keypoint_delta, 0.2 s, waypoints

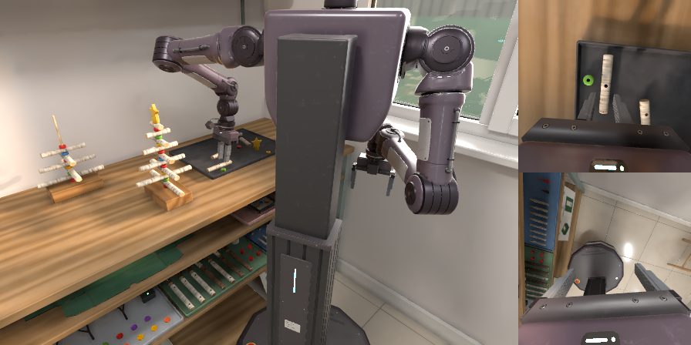R 386 588 989, 0 100 0, 90 0 -43, 110. L -153 567 1212, -13 98 -12, -68 0 73, 31. Base. Camera 611, -1 47 88, 100 1 0

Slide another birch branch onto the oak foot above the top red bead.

R500500500500500501500500501 L499523501499499499499499499 B500500500
